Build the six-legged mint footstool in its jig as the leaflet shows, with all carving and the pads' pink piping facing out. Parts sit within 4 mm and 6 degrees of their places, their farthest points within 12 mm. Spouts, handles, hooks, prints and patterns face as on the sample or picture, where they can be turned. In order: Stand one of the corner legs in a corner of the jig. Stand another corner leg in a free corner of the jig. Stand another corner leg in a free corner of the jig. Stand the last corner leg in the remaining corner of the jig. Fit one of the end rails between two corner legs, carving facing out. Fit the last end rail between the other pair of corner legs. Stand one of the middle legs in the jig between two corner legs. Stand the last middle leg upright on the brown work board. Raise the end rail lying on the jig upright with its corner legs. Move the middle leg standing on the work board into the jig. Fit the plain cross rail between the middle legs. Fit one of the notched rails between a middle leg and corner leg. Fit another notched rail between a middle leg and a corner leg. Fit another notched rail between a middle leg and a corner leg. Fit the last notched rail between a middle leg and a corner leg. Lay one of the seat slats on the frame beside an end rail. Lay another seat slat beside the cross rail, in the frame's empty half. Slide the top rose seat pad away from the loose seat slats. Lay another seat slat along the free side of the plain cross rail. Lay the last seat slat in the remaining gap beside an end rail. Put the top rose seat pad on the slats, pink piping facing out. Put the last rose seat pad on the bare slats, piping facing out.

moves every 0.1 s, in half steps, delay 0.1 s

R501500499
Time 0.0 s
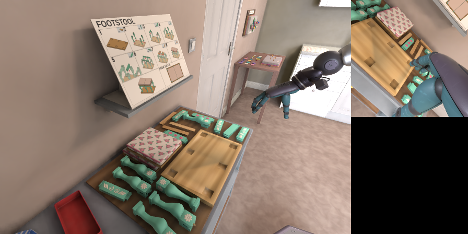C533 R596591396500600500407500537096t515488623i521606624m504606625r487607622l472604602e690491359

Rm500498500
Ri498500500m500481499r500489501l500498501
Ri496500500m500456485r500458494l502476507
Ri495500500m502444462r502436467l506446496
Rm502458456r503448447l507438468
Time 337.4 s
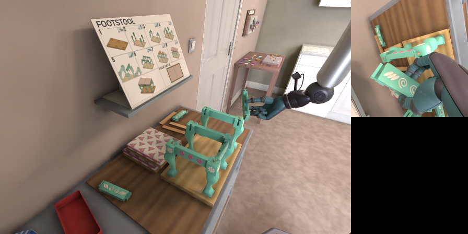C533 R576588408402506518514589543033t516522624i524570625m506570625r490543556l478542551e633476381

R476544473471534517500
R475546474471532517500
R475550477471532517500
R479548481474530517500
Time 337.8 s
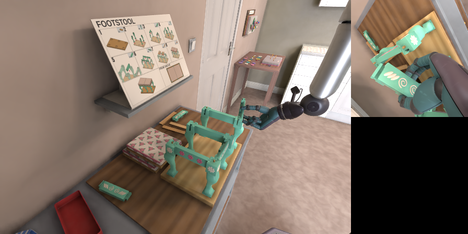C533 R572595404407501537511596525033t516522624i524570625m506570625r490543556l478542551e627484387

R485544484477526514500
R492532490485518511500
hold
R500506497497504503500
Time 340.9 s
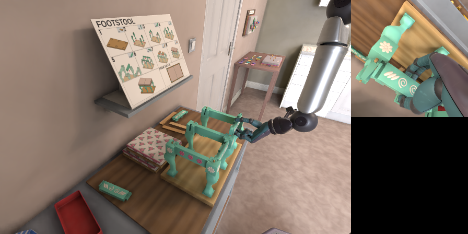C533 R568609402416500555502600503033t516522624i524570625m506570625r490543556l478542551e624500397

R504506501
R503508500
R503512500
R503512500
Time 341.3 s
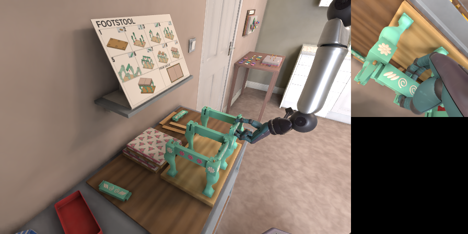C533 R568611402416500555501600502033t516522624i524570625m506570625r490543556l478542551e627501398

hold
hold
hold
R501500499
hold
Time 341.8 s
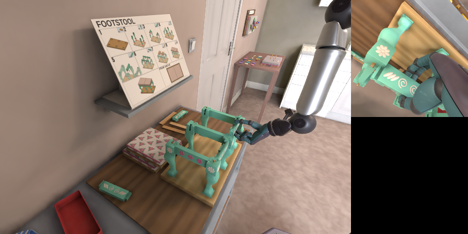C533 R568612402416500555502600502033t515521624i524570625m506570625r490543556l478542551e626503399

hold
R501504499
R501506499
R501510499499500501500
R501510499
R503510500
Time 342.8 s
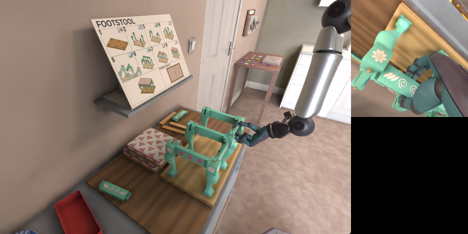C533 R568615402417500555501600501033t515521624i524570625m506570625r490543556l478542551e626506400

hold
hold
R503500500
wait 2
R501504499
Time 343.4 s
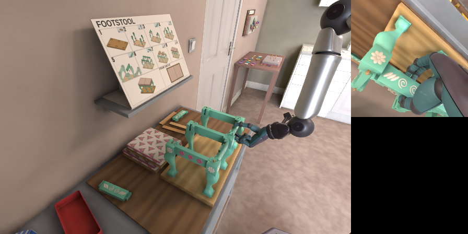C533 R568616402417500556500600501033t515521624i524570625m506570625r490543556l478542551e626507401

R501508499
R501512499
R501512499
R503512500
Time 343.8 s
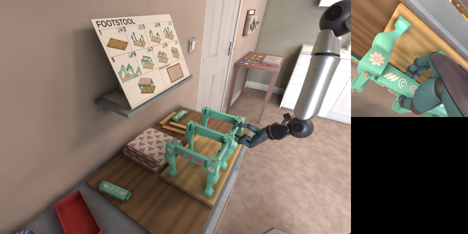C533 R568617402417500556500600501033t515521624i524570625m506570625r490543556l478542551e626509401

R501510499
R501508499
Rt503518496i500494499m499492498
hold
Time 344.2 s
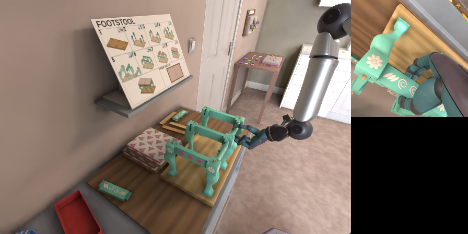C533 R568619402417499556500600501033t515520624i523568625m506568624r490543556l478542551e626511402

hold
R501498499t502515498i500497500m499496499
R501492499500500500500t501505500i500499500m500499500
Rt500499500i500501500m500501500
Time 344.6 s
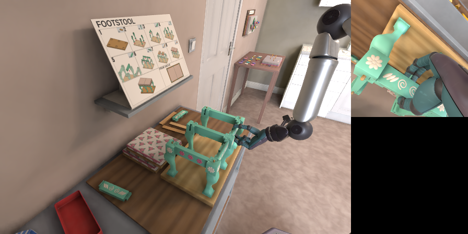C533 R568619402417500556500600501034t516519624i524568625m506567625r490543556l478542551e626511402

Rt500496500i500503500m501502500
Rt500494499i500504499m500504499
Rt500489500i500514500m500515500r500499502l500499504
Rt500493500i499512500m500517500r500498506l500499503
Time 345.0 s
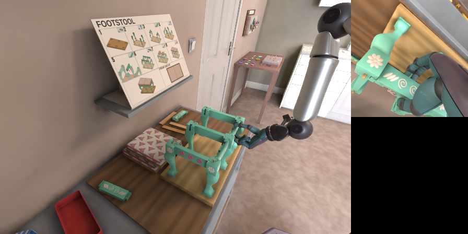C533 R568618402417500556500600501040t515516624i524571625m506571625r490543556l478542551e626510402

Rt500497500m500510500r500499504l501498506
R501498499m500502500r500499503l500499503
Ri500501500r500500502l500500503
Rl500500502
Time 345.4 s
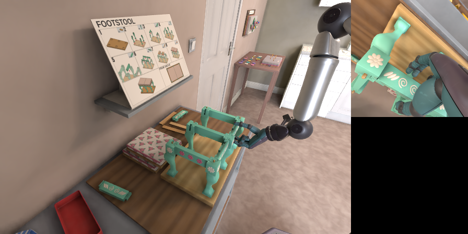C533 R568618402417500556500600501059t515510624i523583625m506585625r490541561l478540556e626510402

Rr500500502
Rr500500502
Rr500500502l501500501
Rr500500502
hold
R514498491l500499501
R536498476r500499501
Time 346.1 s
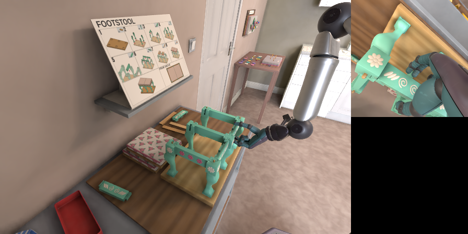C533 R568618402417499556500600501059t515510624i523583625m506584625r490541565l479540559e626510402

R545480468e517488499
R538446473e520448484
R520410484e522402461
R510384492e530368438
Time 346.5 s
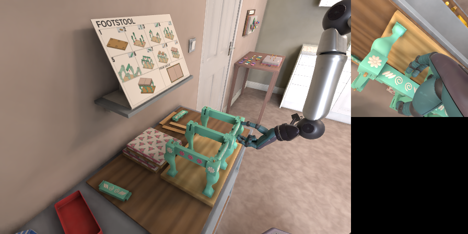C533 R574613398417500555500600501059t515510624i523583625m506584625r490540566l479539560e629508401

R504380496e545366427
R503392497e559386432
R503422497e550422448
R501456499e530458470
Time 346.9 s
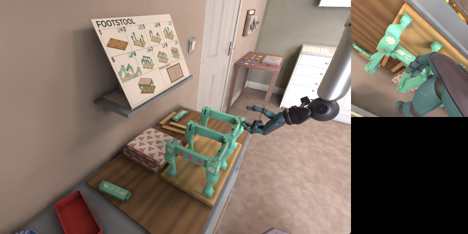C533 R575594398417500556500600501059t515510624i524583625m506584625r490540566l479539560e636486391

Re512484487
hold
hold
hold
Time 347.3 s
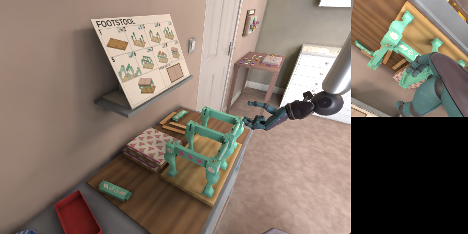C533 R575590398417500556500600501059t515510624i524583625m506584625r490540566l479539560e640481387

hold
B502495500
B505485500
B509473500
B512462500
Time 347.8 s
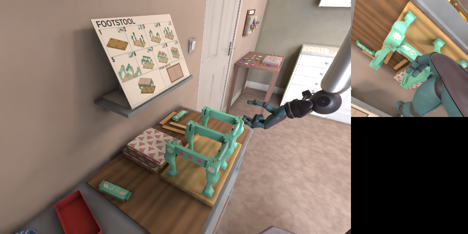C533 R575590401417499556500600501059t515510624i524583625m506584625r490540566l479539560e640481390

B514454500
B516447499
B518443499
B519440500
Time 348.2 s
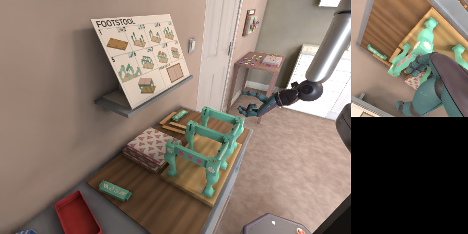C533 R577590424417499556500600501059t515510624i524583625m506584625r490540566l479539560e642481410

B520439500
B519439500
B518442499
B516448499
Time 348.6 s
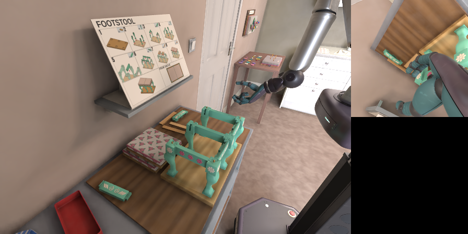C533 R579590453417500556500600501059t515510624i524583625m506584625r490540566l479539560e644481438

B515455500
B512463500
B509472500
B505482500
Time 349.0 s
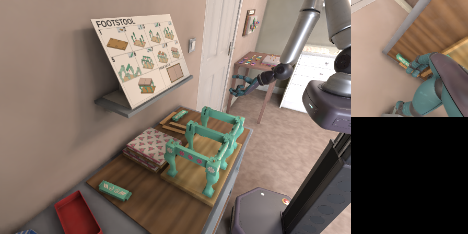C533 R580590473417500556500600501059t515510624i524583625m506584625r490540566l479539560e645481460

hold
hold
hold
hold
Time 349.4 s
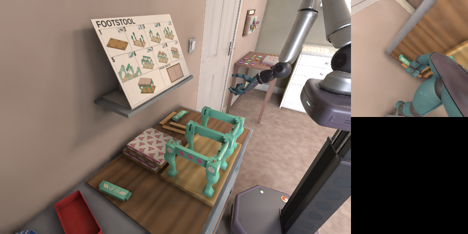C533 R581590475417499556500600501059t515510624i524583625m506584625r490540566l479539560e646481465

hold
hold
hold
hold
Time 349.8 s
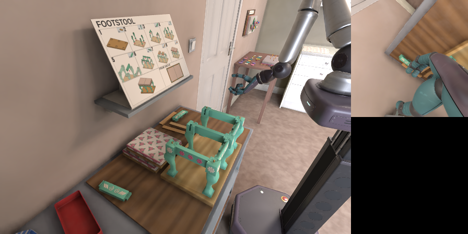C533 R581590476417499556500600501059t515510624i524583625m506584625r490540566l479539560e646481464

R486514506507492495500t500501500i500499500
R472528515512484492500t500506500i500497500m500498500r500500499l500501499
R459540524519476488500t500503500m500497500r500501500l500501500
R455544529525472485500t500507500i500497500m500497500r500500499l500500499
R455542529528468482500t500499500i500500501r500500501l501500501
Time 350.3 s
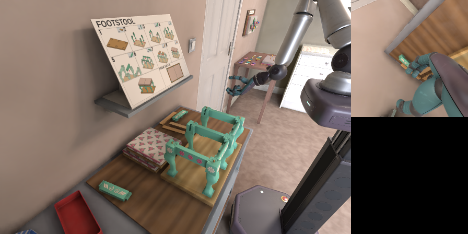C533 R577594478413499549503600507053t515514624i523581625m506583625r490540565l478539559e642485467

R457540526529468480500
R460536526529466480500i500501500
R461534524529466480500
R461532524528466482500
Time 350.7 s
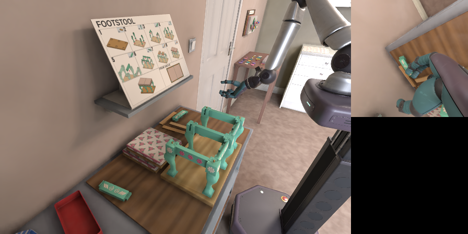C533 R569601481406501535510597523053t515514624i524581626m506581625r490540566l479539560e635491470

R463530523528468482500
R466528523528468482500
R464526521529466480500e457514493
R466526523529466480500e457514493
